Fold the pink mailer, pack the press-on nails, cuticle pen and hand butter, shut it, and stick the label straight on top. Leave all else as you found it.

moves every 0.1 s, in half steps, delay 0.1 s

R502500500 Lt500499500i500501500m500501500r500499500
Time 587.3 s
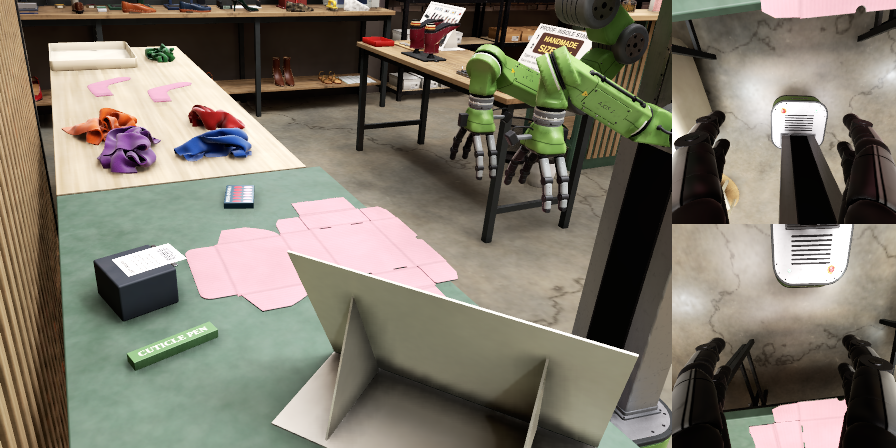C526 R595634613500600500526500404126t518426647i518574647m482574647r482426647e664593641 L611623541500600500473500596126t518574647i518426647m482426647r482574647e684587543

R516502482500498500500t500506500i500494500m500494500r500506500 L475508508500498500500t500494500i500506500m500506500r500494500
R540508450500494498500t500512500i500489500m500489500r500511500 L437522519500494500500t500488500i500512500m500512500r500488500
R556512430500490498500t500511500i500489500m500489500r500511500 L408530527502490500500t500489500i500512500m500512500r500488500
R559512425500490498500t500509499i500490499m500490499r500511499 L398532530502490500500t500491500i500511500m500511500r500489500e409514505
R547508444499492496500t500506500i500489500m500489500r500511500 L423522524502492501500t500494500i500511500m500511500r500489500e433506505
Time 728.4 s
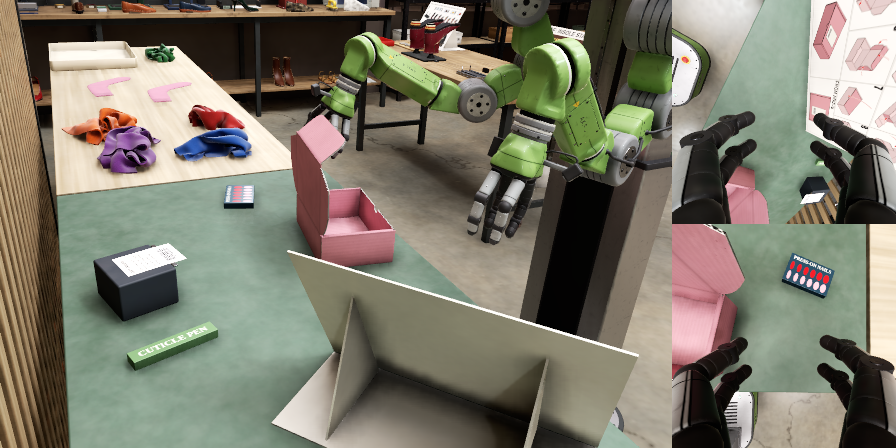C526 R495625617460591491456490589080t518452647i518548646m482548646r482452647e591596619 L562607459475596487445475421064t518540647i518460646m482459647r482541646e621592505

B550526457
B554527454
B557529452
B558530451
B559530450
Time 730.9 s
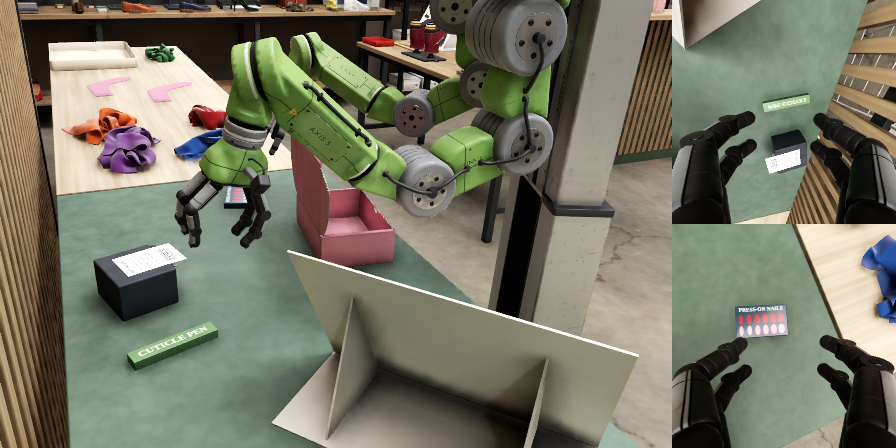C526 R463626623460591508496490599080t518452647i518548646m482548646r482452647e554596589 L462609446475597497418477447064t518540647i518460646m482459647r482541646e538591469

L520534393500488490500
L521530395498488490500
L521530397498490490500
L523528396498490492500
L523530396496488493500
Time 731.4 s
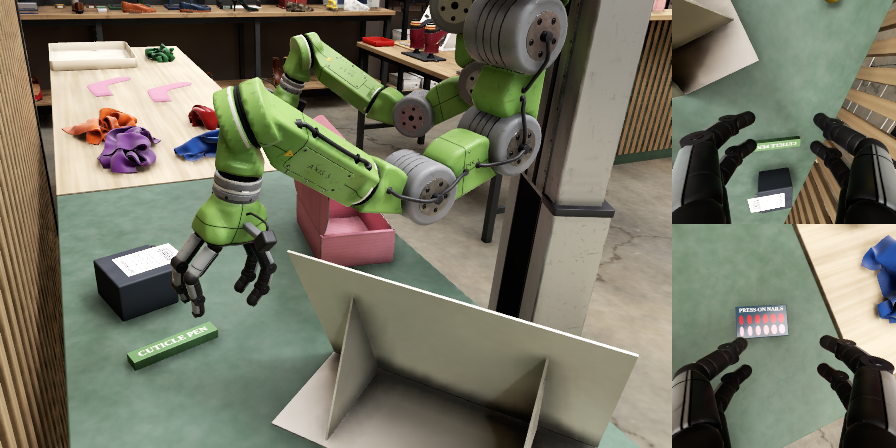C526 R463626623460591508496490599080t518452647i518548646m482548646r482452647e554596589 L468619418485599496422486439064t518540647i518460646m482459647r482541646e535590457

L521530397496488491500
L521532397496488491500
L521532397496488491500
L522534399496490493500
L522534399494490493500
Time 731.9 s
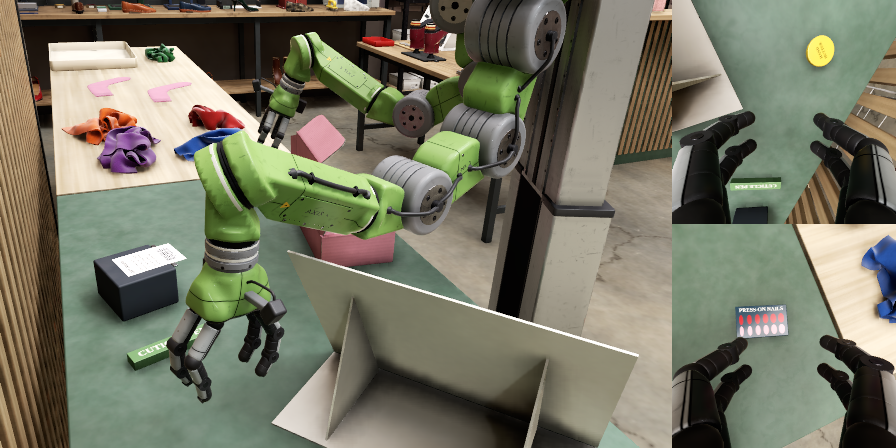C526 R463626623460591508496490599080t518452647i518548646m482548646r482452647e554596589 L473628390495600494428492431064t518540647i518460646m482459647r482541646e530586443

L522536399494490491500
Re498502500 L520536401494488491500e482454440
L518536408494490493500e483448442
Re498496500 L511522442495494497500e490470463
hold
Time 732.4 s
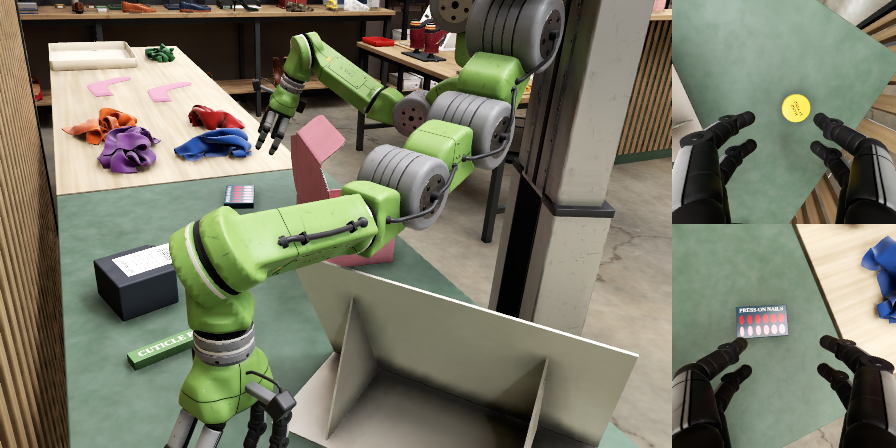C526 R463626623460591508496490599080t518452647i518548646m482548646r482452647e554596589 L479638363504600492434496425064t518540647i518460646m482459647r482541646e526576428

hold
hold
hold
hold
hold
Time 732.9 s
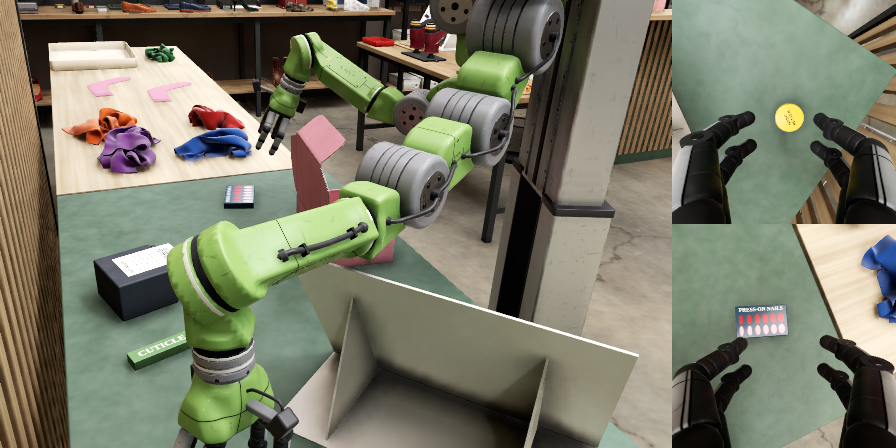C526 R463626623460591508496490599080t518452647i518548646m482548646r482452647e554596589 L479638363503599490434495425064t518540647i518460646m482459647r482541646e526576428

L501496504
L501496504
hold
hold
L491530498503510512500
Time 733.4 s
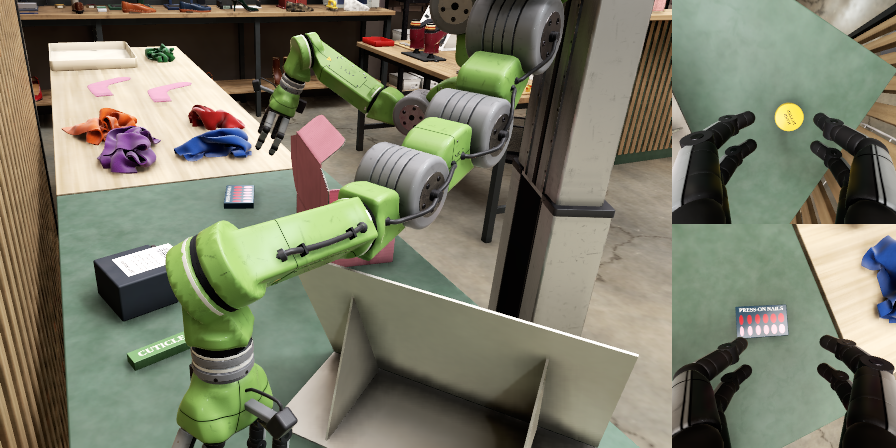C526 R463626623460591508496490599080t518452647i518548646m482548646r482452647e554596589 L478638363503599490434495425064t518540647i518460646m482459647r482541646e526576428

L480564492505518521500
L485576495504514516500
L496570499
L500560502
L502544501499500502500
